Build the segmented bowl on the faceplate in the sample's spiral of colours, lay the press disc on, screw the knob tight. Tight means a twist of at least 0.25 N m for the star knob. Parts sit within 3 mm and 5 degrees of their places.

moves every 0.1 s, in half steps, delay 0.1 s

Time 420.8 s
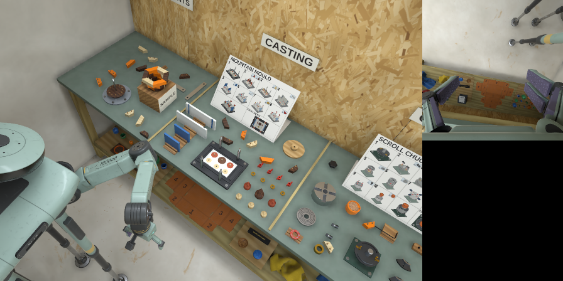C554 R451796349500600500410500543120e440774430

hold
R500494500
R500480500e500482500
R500462500e500464500
R500450500e500452500
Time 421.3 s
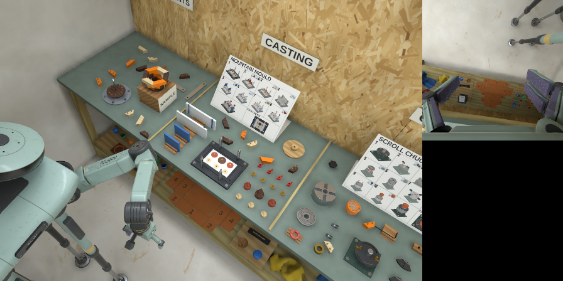C554 R451792349500600500410500543120e440770429

R500448500e499450498
R500452500e499452498
R500462500e501460502
R500482500e502476503
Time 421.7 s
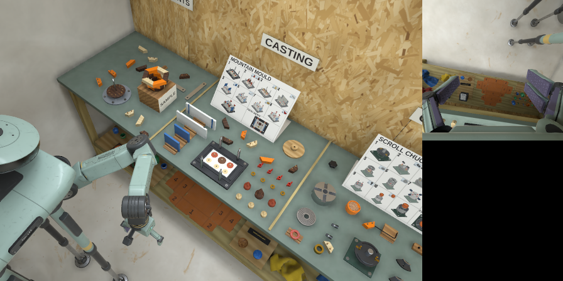C554 R451782349500600500410500543120e440761429

hold
hold
hold
hold
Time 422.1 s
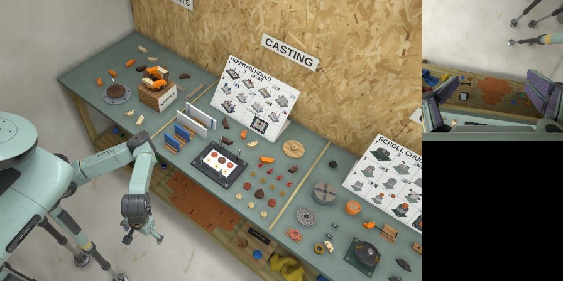C554 R451782349500600500410500543120e441760430

hold
B501498499
B504495498
B508490497
B511485496
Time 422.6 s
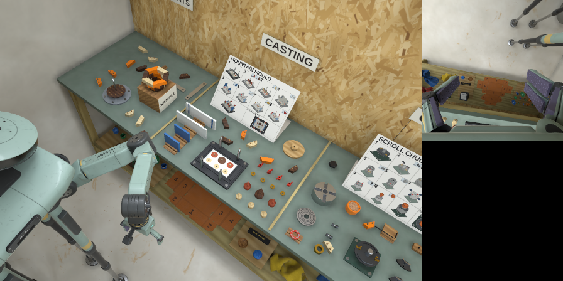C554 R453782349500600500410500544120e443760430

B514481494
B517476493
B520473492
B523468490
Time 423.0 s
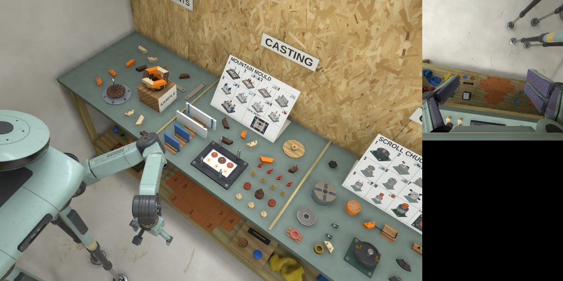C554 R463782349500600500411500545120e456759430

B525466489
B528462488
B530459488
B532457487
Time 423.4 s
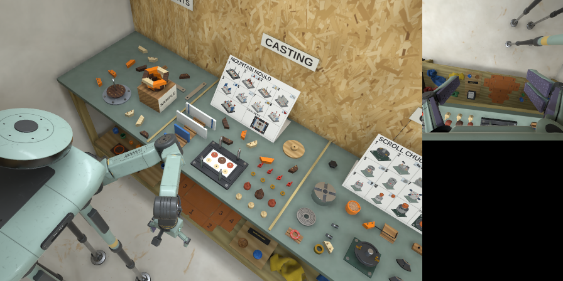C554 R480782348500600500412500548120e477759429

B533456486
B534454485
B533453485
B533453486
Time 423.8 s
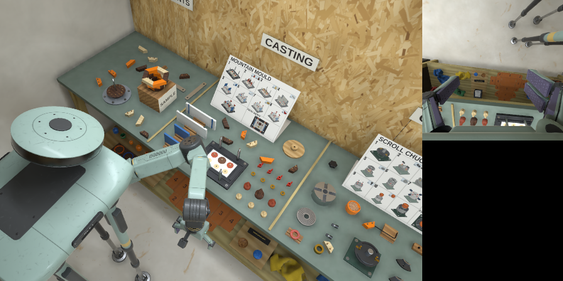C554 R503782346500600500414500552120e503760427

B534454486
B534454486
B533454486
B532456486
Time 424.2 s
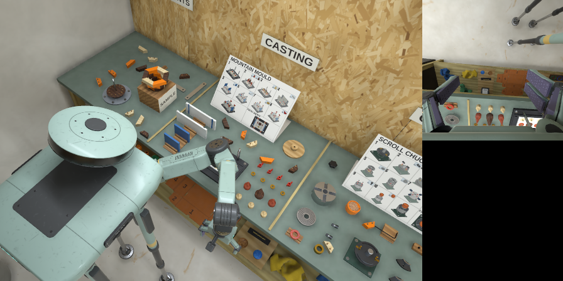C554 R528782343500600500417500555120e529760424

B531458487
B528462488
B526464489
B524468490
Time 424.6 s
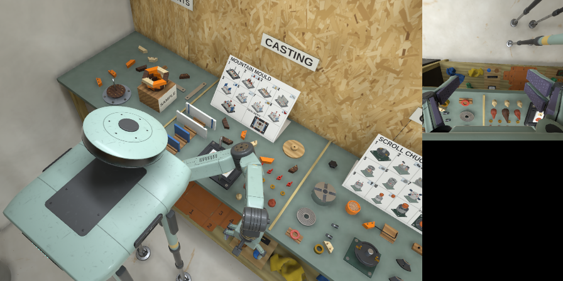C554 R546782340500600500419500558120e551760421

B521471491
B518475492
B515479493
B513483495
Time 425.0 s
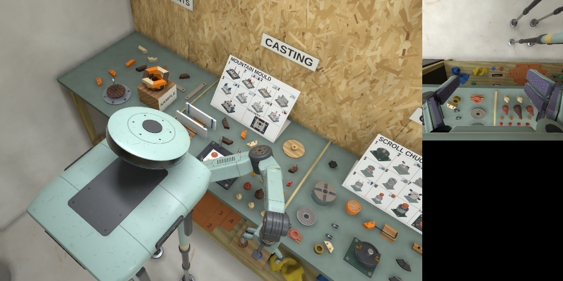C554 R561782336500600500420500560120e566760418

B509488497
B506493498
hold
hold
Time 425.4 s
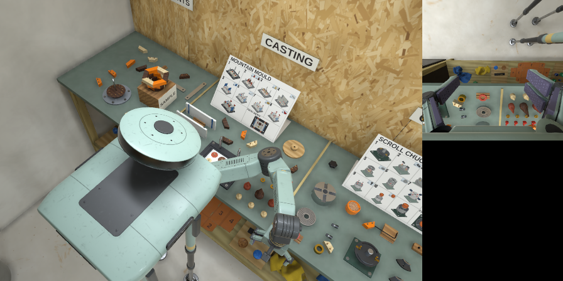C554 R565782336500600500421500561120e571760417

hold
hold
hold
R504486502500498500460e491476505
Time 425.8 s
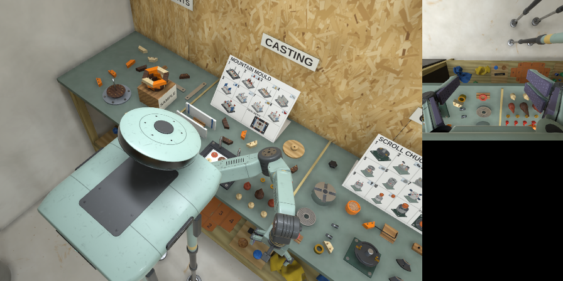C554 R565782336500600500421500561120e570760417

R512472504500494500460e481452514
R541468510500484500460e469434526
R574476517500472500460e474450526
R607494528500458500460
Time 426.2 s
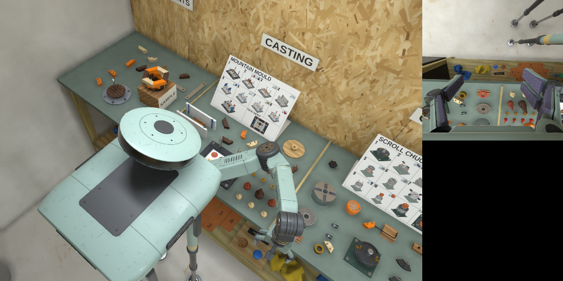C554 R570777337500600500416500555101e566749421

R623514532500450500460
R627530534500448500460
R626538532499450498460
R624544534501450497461
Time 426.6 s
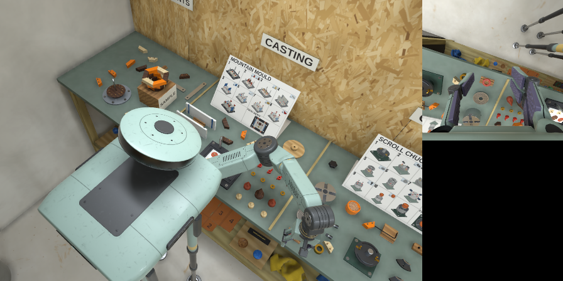C554 R595780344499600500403499523064e566751423

R626550532501448497500
R622554530501450497500
R621562528501452497500
R610572526501456497500
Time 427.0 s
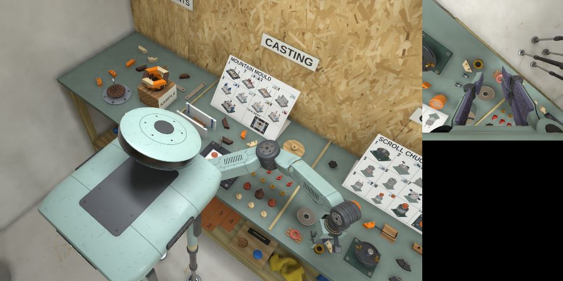C554 R620790350499600500401499488030e569756418

R595580524501462497500
R564578517499474498500
R535568507499486498500
R512556500
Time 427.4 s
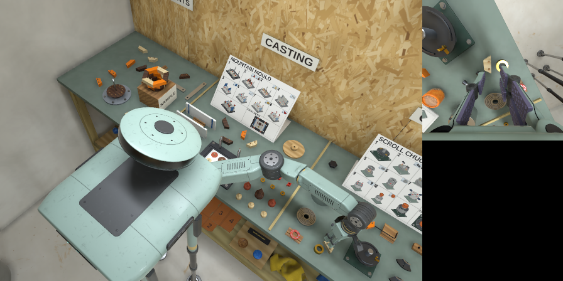C554 R637805355499600500406499465030e572764414

R503546498
R500534500
R500524500
hold
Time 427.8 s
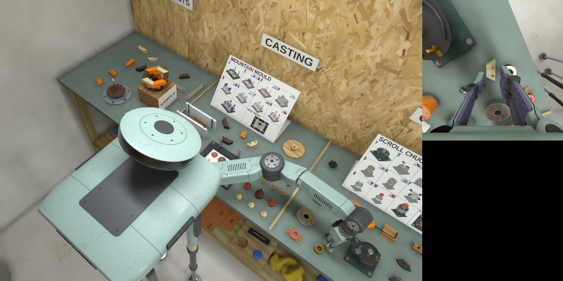C554 R638813355500600500407500464030e573767416

R499504498
hold
hold
R507508503
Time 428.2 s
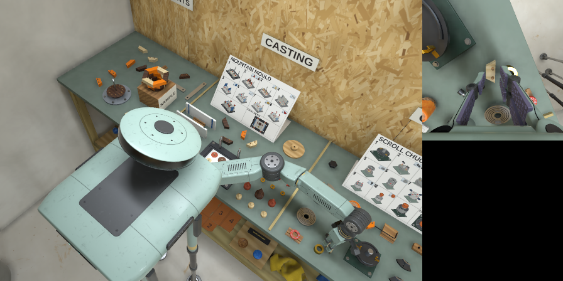C554 R638814355500600500407500464030e573768416

R510516505
R509518504
R504514502
R501508502
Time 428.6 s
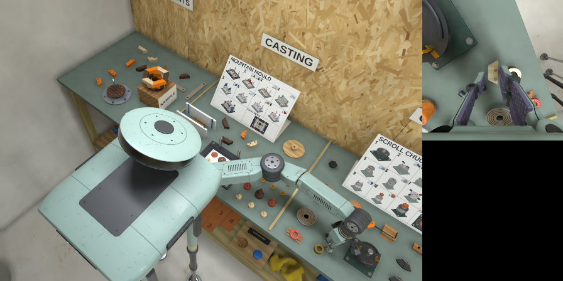C554 R639817355500600500407500464030e573769416

hold
hold
hold
R502504499500502500500
R502510499
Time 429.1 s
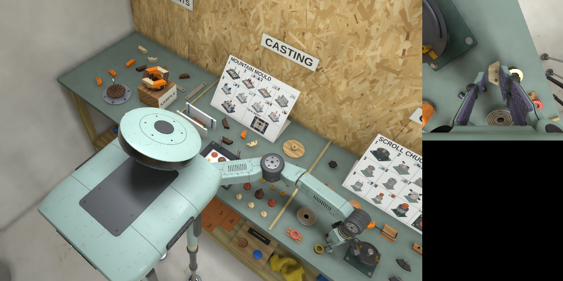C554 R639818355500600500406500465030e573769416

R502514499
R500514500
R500514500
R500514500
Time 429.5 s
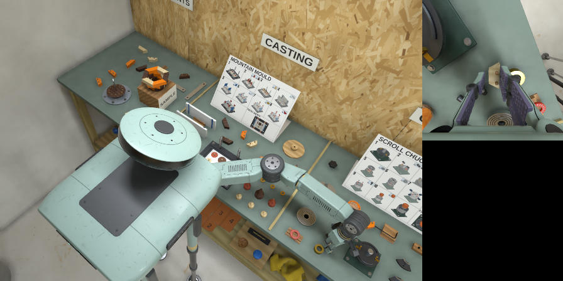C554 R639821355500600500406500465030e574771416

hold
hold
hold
R500500500500500500482
hold
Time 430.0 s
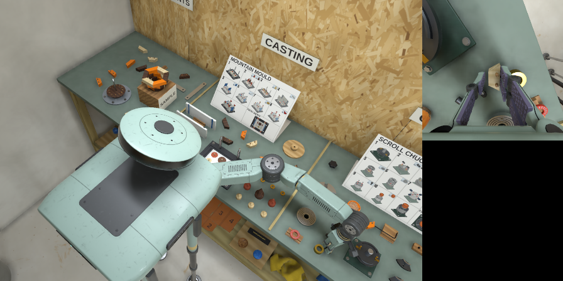C554 R639822355500600500406500465030e574771416

hold
hold
hold
hold
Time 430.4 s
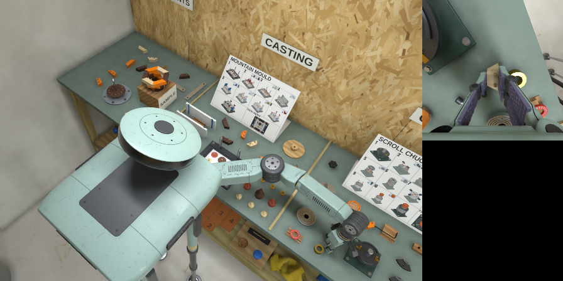C554 R639822355500600500406500465021e574771416

hold
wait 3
R500488500
R500472500
R498448497500502500500
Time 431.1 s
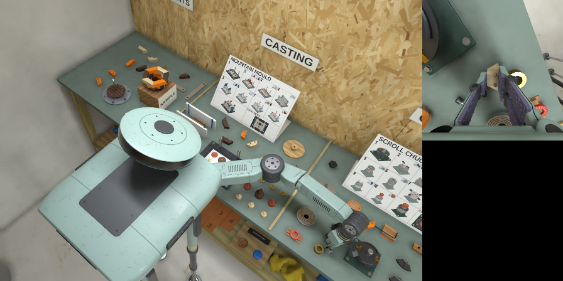C554 R639821355500600500406500465021e573770416

R492434491502504499500
R482436476502508499500
R472456463500514500500
R472490463500514500500
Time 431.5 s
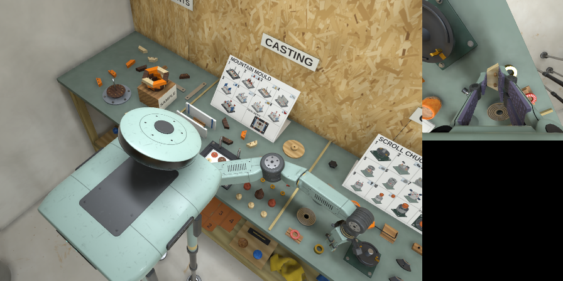C554 R636808351500600500404500470021e572764413

R479516473500510500500
R489526486
R497520495499502503500
hold
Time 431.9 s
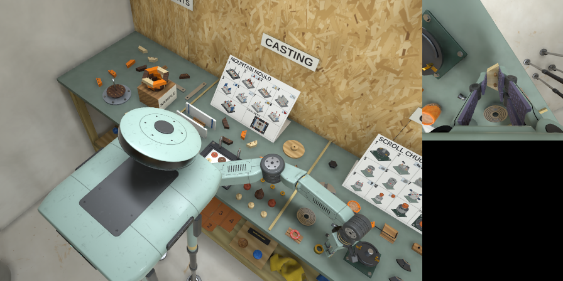C554 R633811347500600500403500475021e573766412

R500504500
hold
hold
B500501500
B500504500
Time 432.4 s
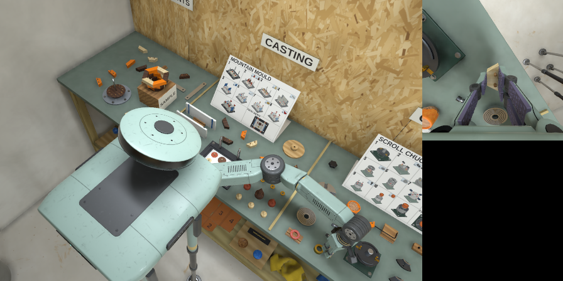C554 R633812347499600500403499475021e573766412

B500511500
B501520500
R498498501499500498500 B501528500
B502534500
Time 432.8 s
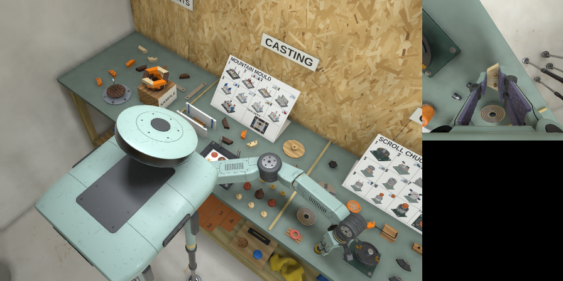C554 R628812352500600500403500475021e567766417

B502539500
B502541499
B502540499
B502537500
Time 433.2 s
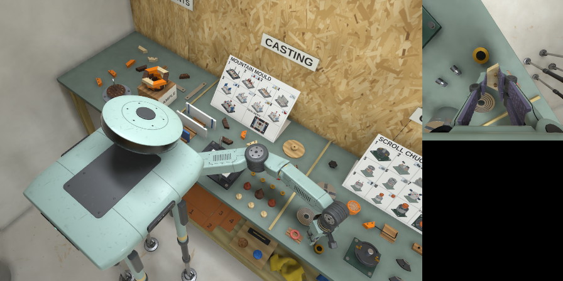C554 R614812363500600500403500475021e555766428

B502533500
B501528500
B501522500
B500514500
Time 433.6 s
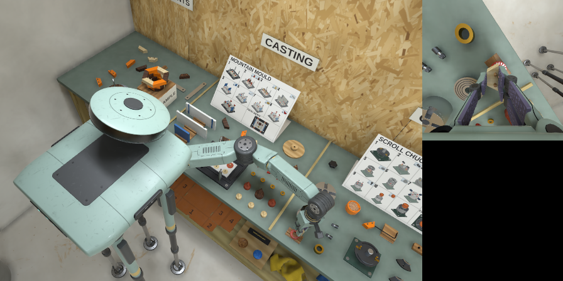C554 R606812370500600500403500475021e546766435

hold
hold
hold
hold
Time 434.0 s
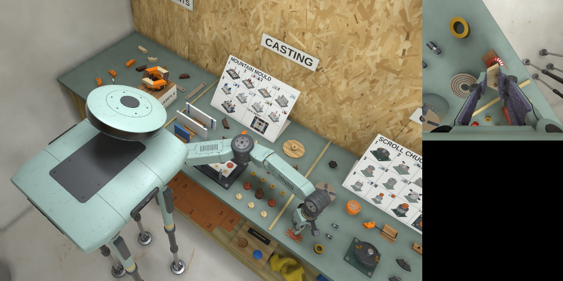C554 R605812371500600500403500475022e545766436

hold
hold
R500498500
R500486500
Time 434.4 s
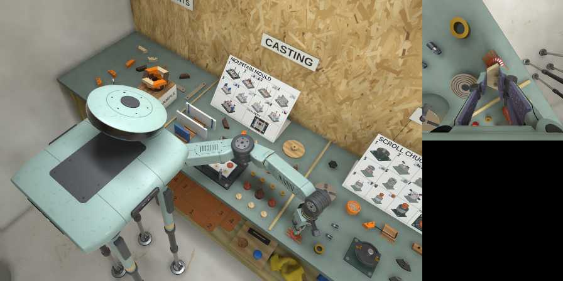C554 R605812371500600500403500475021e545766436

R498468504
R486450523500498500500
R468440548500494500500
R450438578500490500500
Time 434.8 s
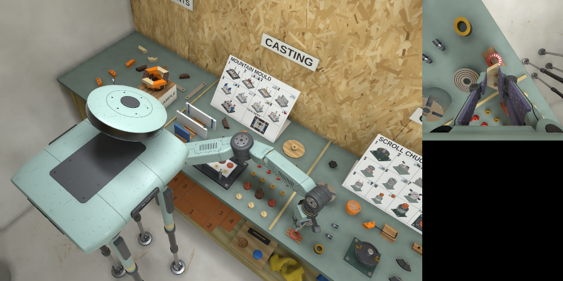C554 R602803375501600500404500473021e543761441

R437448596500486500500
R428458608499484503500
R421466612499484503500
R419470612500486504500
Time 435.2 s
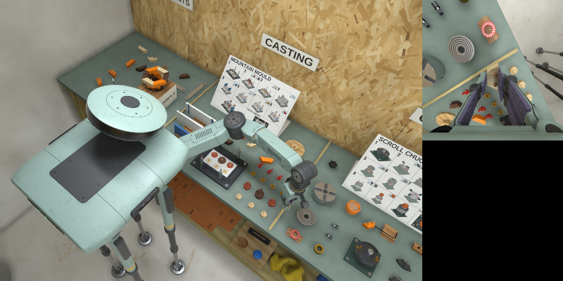C554 R586793399502600499407501463021e534755466

R418474610502486503500
R418478610501484502500
R415480609499484503500
R412482609499484503500e414504596
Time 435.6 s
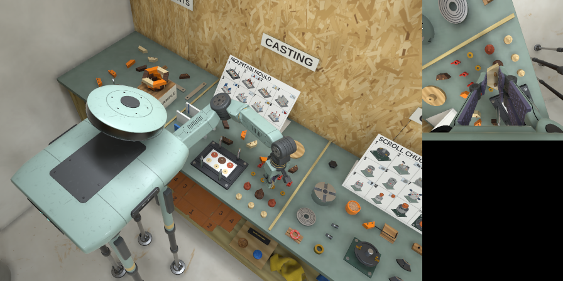C554 R571789418501600500411501454021e518753488

R412484604500484504500e410508586
R412486604501484502500e401510580
R407486605501484502500e388506577
R404486604499484503500e369490565
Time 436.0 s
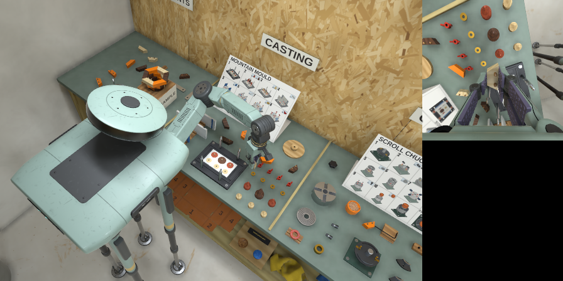C554 R553786440501600500417501445021e498755505

R404486599499484503500e364492554
R401488599501484502500e356498545
R401490599501484502500e349496530
R402490596499484503500e345494516
